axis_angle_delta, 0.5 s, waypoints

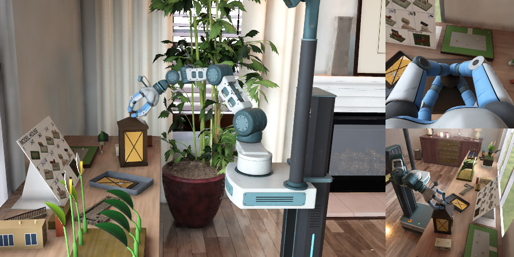R 587 -437 268, 77 13 -63, -32 -78 -54, 18, tips 0 -10 151, 11 0 152, 0 27 158, -26 0 158. Base. Camera 423 1532 673, -7 -97 -24, -100 6 3

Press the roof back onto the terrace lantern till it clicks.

position: 0.0 0.0 0.3; rotation: 0.57 0.80 0.16 0.6; gripper: 0.3; thumb: 0.0 0.4 -0.3; index: -0.8 0.0 -0.5; middle: 0.0 -1.3 -0.7; ring: 1.4 0.0 -0.6
base: 0.0 0.0 0.0
